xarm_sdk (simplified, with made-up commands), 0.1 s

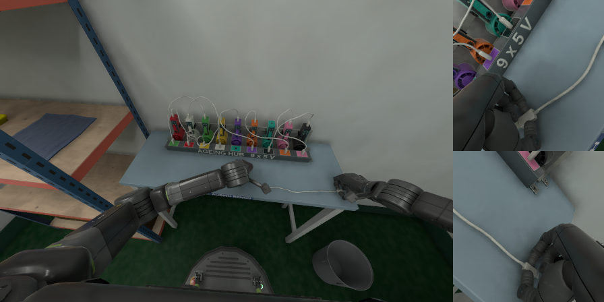R 391 -442 -2, 1 -10 -99, 99 11 0, 0, tips 18 36 106, 18 59 107, 7 43 69, -10 40 61, -21 40 56. L 430 -48 -1, 4 9 -99, -90 43 0, 3, tips 18 -34 106, 18 -60 107, 6 -43 69, -10 -40 61, -21 -39 55. Base. Camera 91 1 579, 65 4 -76, 5 -100 0
right.set_servo_cartesian([391.2, -441.6, -2.4, 179.8, 5.9, 96.2])
right.set_gripper_position(0)
right.move_thumb(17.9, 36.4, 106.0)
right.move_index(18.4, 58.7, 107.1)
right.move_middle(6.7, 43.4, 69.1)
right.move_ring(-9.7, 40.0, 61.2)
right.move_little(-20.9, 39.9, 55.9)
left.set_servo_cartesian([429.9, -48.3, -1.5, 180.0, 6.0, -115.4])
left.set_gripper_position(24)
left.move_thumb(17.8, -34.2, 106.2)
left.move_index(18.2, -60.4, 107.3)
left.move_middle(6.3, -43.4, 68.7)
left.move_ring(-9.7, -39.9, 60.9)
left.move_little(-20.7, -39.4, 55.1)
base.move(0.0, 0.0, 0.0)

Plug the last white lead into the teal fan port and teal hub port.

right.set_servo_cartesian([394.1, -439.7, 18.4, 179.9, 6.4, 97.9])
right.move_thumb(19.7, 52.4, 95.9)
right.move_index(21.7, 43.3, 97.6)
right.move_middle(6.6, 43.3, 67.2)
right.move_ring(-9.7, 40.0, 59.0)
right.move_little(-20.9, 39.6, 54.2)
left.set_servo_cartesian([431.0, -48.6, 19.6, 179.9, 6.6, -116.9])
left.set_gripper_position(0)
left.move_thumb(19.5, -50.5, 96.5)
left.move_index(21.3, -44.0, 97.9)
left.move_middle(6.2, -43.4, 66.6)
left.move_ring(-9.8, -40.0, 58.7)
left.move_little(-20.7, -39.4, 53.4)
